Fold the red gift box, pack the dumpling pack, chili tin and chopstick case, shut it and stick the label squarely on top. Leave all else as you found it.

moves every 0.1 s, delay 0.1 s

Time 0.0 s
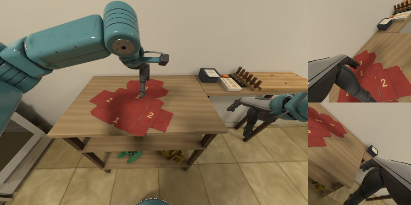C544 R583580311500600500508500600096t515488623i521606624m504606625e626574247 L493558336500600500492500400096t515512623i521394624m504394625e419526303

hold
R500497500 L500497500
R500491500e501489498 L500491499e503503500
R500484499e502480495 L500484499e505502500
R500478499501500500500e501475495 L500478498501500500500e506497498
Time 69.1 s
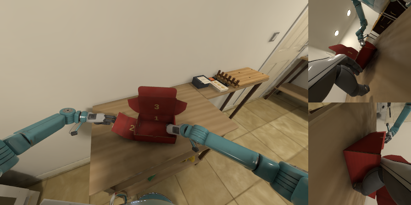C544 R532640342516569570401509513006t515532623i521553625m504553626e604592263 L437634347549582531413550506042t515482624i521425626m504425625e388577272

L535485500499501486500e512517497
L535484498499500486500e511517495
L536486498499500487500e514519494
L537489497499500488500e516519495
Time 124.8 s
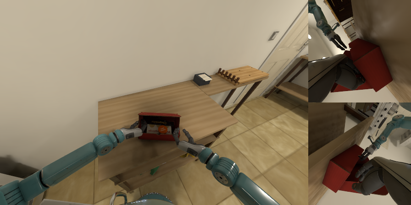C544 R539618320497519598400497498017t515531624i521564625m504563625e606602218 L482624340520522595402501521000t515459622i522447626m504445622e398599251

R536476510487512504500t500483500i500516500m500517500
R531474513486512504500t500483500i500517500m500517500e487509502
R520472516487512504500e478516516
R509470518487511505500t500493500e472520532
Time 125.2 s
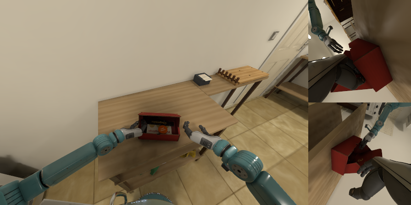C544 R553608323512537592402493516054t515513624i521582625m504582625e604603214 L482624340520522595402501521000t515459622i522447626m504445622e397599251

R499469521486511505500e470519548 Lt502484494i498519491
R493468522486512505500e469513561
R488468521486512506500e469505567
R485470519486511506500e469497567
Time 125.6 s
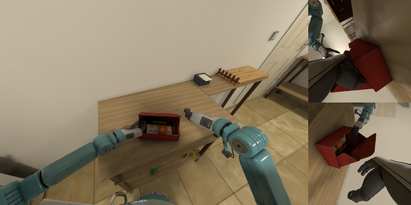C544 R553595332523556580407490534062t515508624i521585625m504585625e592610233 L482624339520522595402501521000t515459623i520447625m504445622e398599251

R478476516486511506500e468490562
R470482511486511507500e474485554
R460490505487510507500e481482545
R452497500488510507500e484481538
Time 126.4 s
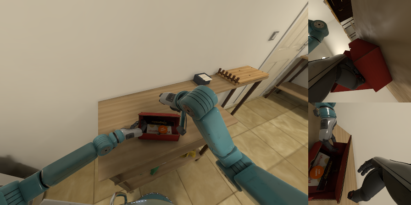C544 R520587335528585544424492565062t515508624i521586625m504585625e571598274 L482624339520522595402501520000t514459623i520447625m504445622e398599251

R465502497492507506500e483484517
R486501499e494493506
hold
hold
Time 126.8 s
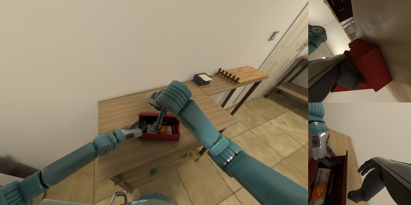C544 R507588334527590534431494572062t515508624i521586625m504585625e563591282 L482624339520522595402501521000t514459623i520447625m504445622e398599251

hold
hold
hold
R502507492498502505500e508506495 Lt504480491i499522489m500503499
R504515485497505509500e516510490 Lt506469483i498529483m501507496
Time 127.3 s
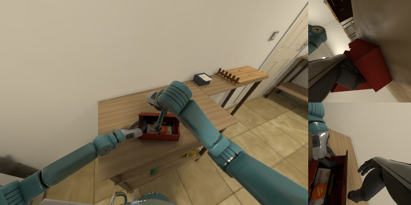C544 R508588333525591533431493572062t515508624i521586625m504585625e564591282 L482624339520522595402501521000t514459623i520447625m504445622e398599251

R505521486497507511500e521513486 Lt506468482i498530482
R504525490498509511500e522512484 Lt506467482i497531481m501508496
R504526497498511511500e519510486
R505524503498513510500t504497501e515507490 Lt505473487i497528485m500506498
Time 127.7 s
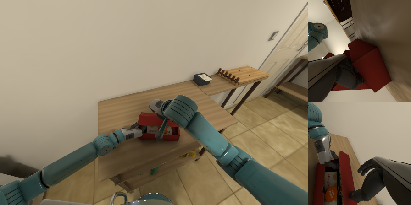C544 R509598328513595527443485581060t512511624i521586625m504585625e573596276 L482625339520523595402500521000t515458623i521447625m505446622e398599251

R505519507497515508500t505496501e509502497 Lt505477489i497526486m499505498
R505514510496517507500t506496501e503498501 Lt505473486i497528484m499506497
R505511511495517507500e497500500 Lt506469483i497530482m500507496
R504510510496516506500t505499500e493503498 Lt506467482i497532481m501508496
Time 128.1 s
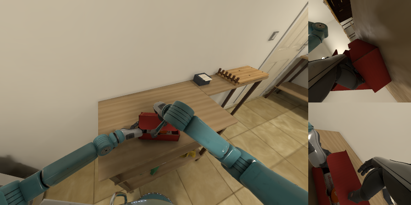C544 R511603331508598520463484591064t514506625i521586625m504585625e575596276 L482625339520523595402500521000t515458623i521447626m504446622e398599251

R502508506498510504500
R500505503500504502500t504502500
Rt504503500
Rt504504500
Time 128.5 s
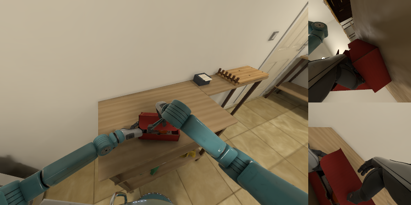C544 R512605333506599516475486596066t515504624i521586625m504585625e573597275 L482625340520523595402500521000t515458623i521448626m505446622e398599251

R499501501t504505500 Lt506473486i498526485m500506497
R499499499 L500500500t502489496i499511496m500502499
R499496498t504506501e503496505 Lt500501500i500499500m500499500
R499494497e505493507 L500499500t500501500i500499500m500499500
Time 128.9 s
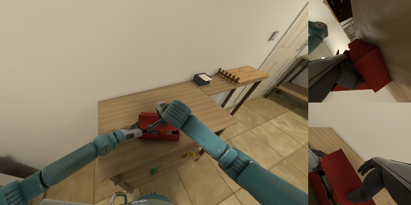C544 R511604332506599516475486596064t516506624i521586625m504585625e573597275 L482625339520523595402500521000t515459623i521447626m505445622e398599251

R500494497t502506501e505493506 L500498499t500502500i500498500m500498500
R500496498500500500500e503495504 Lt500502500m500498500
L499498497t500505500i500494500m500495501
Rt500504500 L499495483503499499500t500507500i500492499m500493501
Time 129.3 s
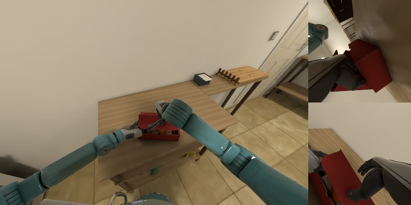C544 R512602331506599516475486596062t517509625i521586625m504585625e574594278 L482624339520523595402500521003t514462623i521444626m505443622e398599251

L497493468505498498500t501506501m499494502
L491490462504497498500m499498502
Rt499503499 L483488466501496498500t501504501i500497500m499498502
L470487484494495499500t500509500i500492500m500493500
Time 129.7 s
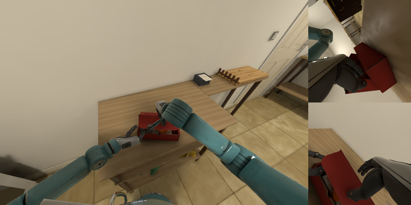C544 R511602331506599516475486596061t517509625i521586625m504585625e574594278 L478620324517519597401502517017t515469624i521437625m504437625e396600232

L459487504488495500500t500514500i500487500m500487500
Rt498502500 L462487517484495501500t500517500i500483500m500483500
L472489523482496501500t500518500i500482500m500482500
R500501501 L485491527482497501500t500517500i500484500m500483500
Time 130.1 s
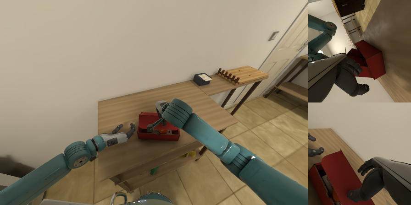C544 R512602331506599516475486596062t516509624i521586625m504585625e575594278 L464615327511536593401504510046t515483624i521422625m504423625e388592232

Rt498502500 L494494530482497501500m500489500e502498538
L501495531481498501500e510503542
L505495532481498501500
Rt498502500 L506495532482498501500
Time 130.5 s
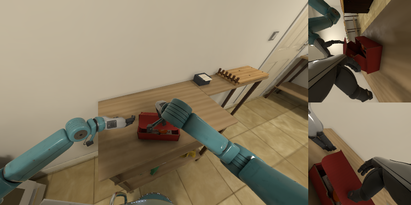C544 R511602331506599516475486596062t516509624i521586625m504585625e574594278 L462614339507561579400504505073t515497624i521409625m504409625e387590249

L506496532481499501500
L506496533481499501500
L507496533482499501500
L508497533482498501500
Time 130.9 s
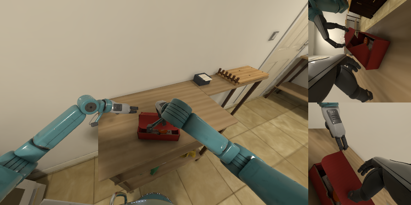C544 R511602331506599516475486596062t515509624i521586625m504585625e574594278 L464613353505580560400504502073t515498624i521409625m504409625e396589269

L510497533482498500500
L519499532483499500500
L530502529485499501500
L541507520490499501500
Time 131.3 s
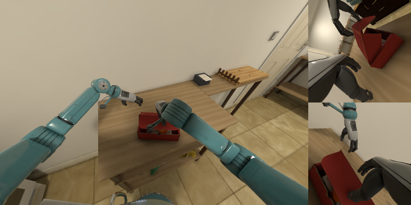C544 R511602331506599516475486596062t515509624i521586625m504585625e574594278 L471612366504593537400504500073t515498624i521409625m504409625e410583288

L548510510
L551513504
L549515503500499500500
L535525499
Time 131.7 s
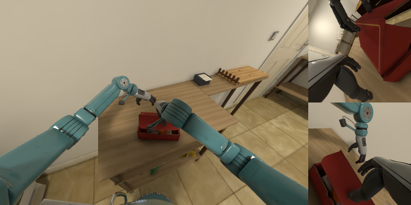C544 R511602331506599516475486596062t515509624i521586625m504585625e574594278 L491617370503595530400503499073t515498624i521409625m504409625e428581297

Rt499501500 L518533494
L505526490
L500511487
L499502486
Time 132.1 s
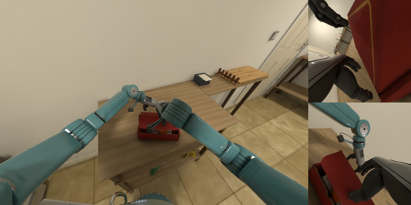C544 R511602331506599516475486596062t515509624i521586625m504585625e574594278 L499627367502595530400503498073t515498624i521409625m504409625e435584296

R500502501501499500500t499501501 L499500486
R499509503503495500500 L500500491
R499517506506490500500
R498516505508487500500t500503500
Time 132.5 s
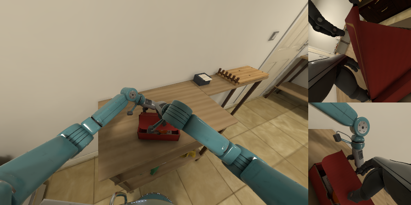C544 R511604332505598519470484594064t514506625i521586625m504585625e576594277 L498627362503595531400503498073t514497624i521409625m504409625e432587293

R498511503509485500500 Lt502500500
R497508501508485500500t499505500 Li501500500
R497508500506487500500
R498508500506488501500
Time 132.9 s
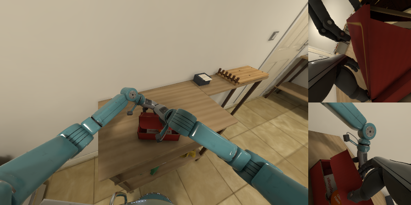C544 R510608333501595530452474584063t515507625i521586625m504585625e583596273 L498627362503595531400503498073t514497624i521409625m504409625e431587293

R498508500506489501500t499505499 Lt503500500
R499506500504493501500
Rt500504499 Li501499500
Lt503500501
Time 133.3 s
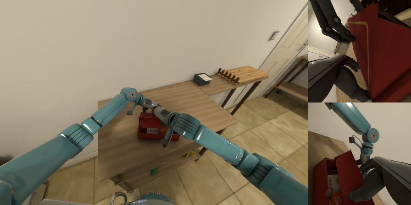C544 R509610333496593535443469576062t514509624i521586625m504585625e588596271 L498627362503595531400503498073t514497624i521409625m504409625e431587293

Rt500503500
R499502500t500503501
R498505499501497501500 L500501499
R497509497503494501500 Lt502501500i500501500
R498512496503496502500t501503500 Lt501496500i500504500m500502500
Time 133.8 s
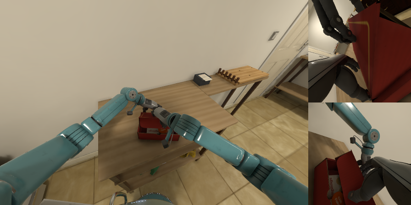C544 R509611332494593536441468574062t515508624i521586625m504585625e589596270 L498627362503595531400503498074t515498625i521409625m504409625e431587293

R498512495502498502500i500499500 Lt501490500i500507500m500504500
R498511494501500501500 Lt501487500i500509500m500505499
R499511493500502501500t500502500i500501500m500503500 Lt501490500i500505501m500502500
R499512490497507500500t500495500i501508500m500508500 Lt501498500i500501500m500499500
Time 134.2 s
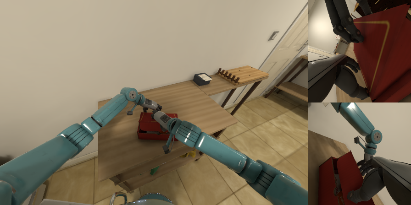C544 R508615330492592539441464572064t516507624i521587625m504585625e591598266 L498627362503595530400503498060t514489625i521415625m504413625e431587293

R499512487494512499500t499493500i501509500m500509500 Lt501503500i500497500
R498512488494512499500t499493500i501507500m500506500 Lt501505500m500498500
R498513491494508498500i501504500 Lt501505500i501497500
R498514494494505498500t500498500i501501500 Lt501505500i501497500m500498500
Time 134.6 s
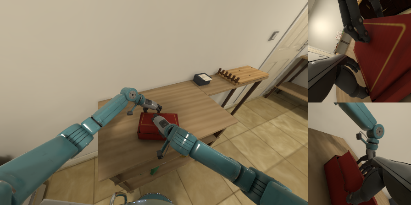C544 R508619325498594534452469582080t515500624i521597625m504594625e586603262 L498627362503595530400503498062t514490625i520413625m504411625e431588293

R497513496494504498500i501499501e493501501 Lt501505500
R498509497i501498501e496500502
Ri500497501
Lt501502500i500498500
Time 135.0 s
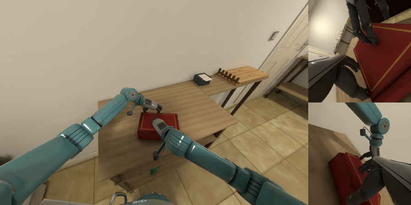C544 R508623324501596528455475586082t515499624i521598625m504595625e583604262 L498628362503595530400503498068t514494625i521412625m504410625e431587293

Ri500496500
R499502499 L500498501t501502500
R499505499i500495500 L499482506t501503500i501498500m500498500
R499508499 L497463511t501506500i501496500m500496500
R500510498i500495501m500500501 L486458504496498500500t501507500i500494500m500494500
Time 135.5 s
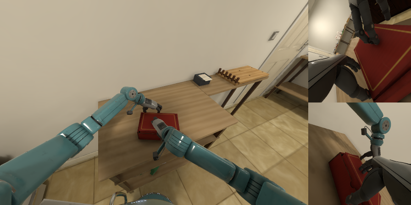C544 R508624324501596528455475586081t515499624i521596625m504595625e583604261 L498625363503595530400503498071t514496625i521410626m504409625e432586294

L473466490491497500500
R500487493i500495501 L462477480487496501500
R500464489500501500500m500499500 L458485475485495501500
R504454494505504501500i501500500 L457489473485495501500
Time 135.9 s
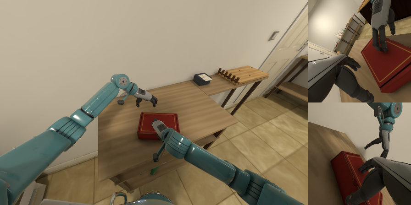C544 R508624322501596528455476586080t515499624i521593626m504595626e583604261 L488610360501598520400502494083t515502625i521404626m504404625e424581296

R508458501509508501500i500503499 L458490474486496500500
R512471509511511502500e499498504 L472494483490497500500
R514484516513512503500t500502500i500499500m500498500 L490498493
R516493520514512502500t500508500i500492500m500493500 L500500499
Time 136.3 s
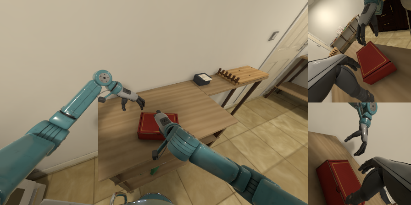C544 R511607323502592538465465587080t515499624i521593625m504594626e582603264 L472606349500600501401500487084t515503625i521404626m504404625e413580292

R516498520514512502500t500512500i500487500m500488500
R514500520514512502500t500512500i500488500m500488500
R514501521514512502500t500511500i500488500m500488500
R514501522514512503500t500511500i500488500m500488500
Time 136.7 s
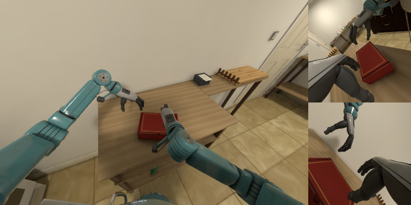C544 R518604332508583556482446583058t515509624i521582625m504584626e583605261 L472606349500600500401500487084t515503625i521404626m504404625e412580292

R515502522514512503500t500510500i500489500m500488500e497502498
R515502522514512502500t500509500i500495500m500494500e496501500
R514502522514512502500t500501500i500498500e493502501
R514501522514512503500t501513497i499490498m500494498e490502502
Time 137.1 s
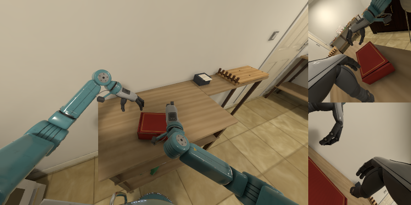C544 R525605342516570569499430571034t515521624i521570625m504570626e581606259 L472606349500600500401500487084t515503625i521404626m504404625e412580292

R514501522514512503500t500502500i500498500m500498500e488501504
R515501523514513502500t501508499i500495499m500496499e486499507
R514502522513512502500t500497501i500504501m500501501
R508501514509507502500m500501500
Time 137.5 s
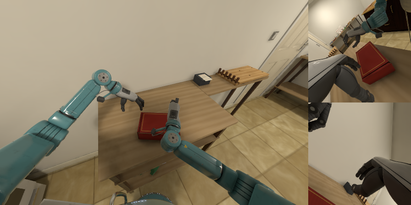C544 R531604352527556578514417554024t515527624i521565625m504567625e576606261 L472606349500600500401500487084t515503625i521404626m504404625e412580292

Ri500503501
hold
R500500499
hold
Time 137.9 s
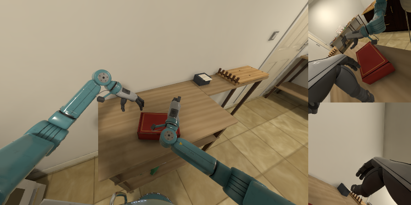C544 R533604356531550581518413546028t515525624i521568626m504568625e573606262 L472606349500600500401500487084t515503625i521404626m504404625e412580292

hold
B500499500
B501496502
L500500500 B502491504
B503485507
